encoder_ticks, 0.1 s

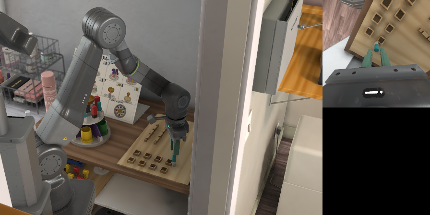R joints 49 40 93 0 47 -160, 316 -395 86, 0 0 -100, 93 35 0, 21. Torso joints 381. Base. Camera -1002 -455 1126, 84 7 -55, 9 -100 1
2605,2503,3111,2045,2579,233,21,381,0,0,2048

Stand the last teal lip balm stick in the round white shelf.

2605,2507,3112,2045,2574,232,21,381,0,0,2048
